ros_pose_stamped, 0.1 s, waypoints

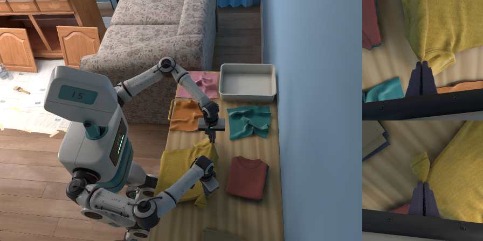R 528 -82 92, 0 0 -100, -67 75 0, 2. L 527 206 91, -1 0 -100, -100 -5 1, 3. Base. Camera 656 -701 1493, -18 58 -79, 98 14 -11
right_pose: {position: {x: 0.5281, y: -0.0815, z: 0.0921}, orientation: {x: 0.357, y: -0.934, z: 0.000, w: 0.002}}
right_gripper: {position: 0.0025}
left_pose: {position: {x: 0.5270, y: 0.2061, z: 0.0905}, orientation: {x: 0.724, y: -0.689, z: -0.004, w: 0.004}}
left_gripper: {position: 0.0025}
base: {forward: 0.0000, left: 0.0000, turn_left: 0.000}

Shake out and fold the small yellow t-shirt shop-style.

right_pose: {position: {x: 0.5601, y: -0.0815, z: 0.0896}, orientation: {x: 0.343, y: -0.939, z: 0.002, w: -0.001}}
right_gripper: {position: 0.0000}
left_pose: {position: {x: 0.5587, y: 0.2062, z: 0.0878}, orientation: {x: 0.733, y: -0.681, z: -0.004, w: -0.001}}
left_gripper: {position: 0.0000}
